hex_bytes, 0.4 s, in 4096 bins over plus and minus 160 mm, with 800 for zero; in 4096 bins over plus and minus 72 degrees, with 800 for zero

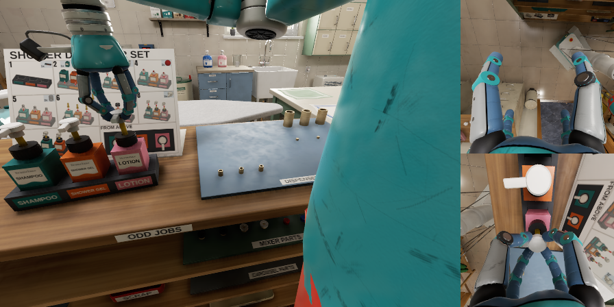R -218 114 345, 0 100 0, 46 0 89, 23, tips 0 -20 122, 20 0 122, 0 17 122, -17 0 122. L -456 -46 -141, 0 100 0, 53 0 85, 126, tips 0 73 123, 73 0 123, 0 -73 123, -73 0 123. Base. Head -58 31. Camera 277, 0 52 86, 100 0 0

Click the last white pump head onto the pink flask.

806801875800800800EF3800800800800800800800800800800800800800800800800800800000800800800800800800800800800800800800800800800800800
